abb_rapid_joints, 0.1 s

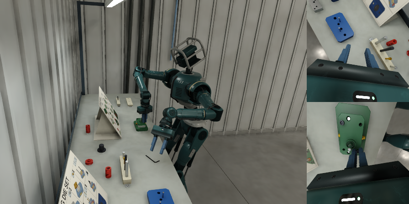R joints 102 5 -111 95 -79 69 166, 395 44 67, 0 1 -100, -99 -17 0, 8. L joints 77 76 -70 81 -122 69 46, 540 613 179, 49 41 -77, 63 -78 -2, 44. Torso joints 425. Base. Camera 968 1523 817, -37 -86 -35, -92 38 6
T_ROB_R: MoveAbsJ [101.7,5.3,-110.8,95.1,-79.3,69.1,166.0], vmax, fine, tool0;
T_ROB_R: g_MoveTo 8.5;
T_ROB_L: MoveAbsJ [77.2,76.3,-70.2,80.6,-122.4,68.5,46.0], vmax, fine, tool0;
T_ROB_L: g_MoveTo 44.0;
Set_torso [425.1];
Set_base [0.0,0.0,0.0];

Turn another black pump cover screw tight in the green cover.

T_ROB_R: MoveAbsJ [101.6,5.3,-110.9,95.1,-79.4,69.0,166.1], vmax, fine, tool0;
T_ROB_R: g_MoveTo 18.5;
Set_base [0.1,0.0,0.0];
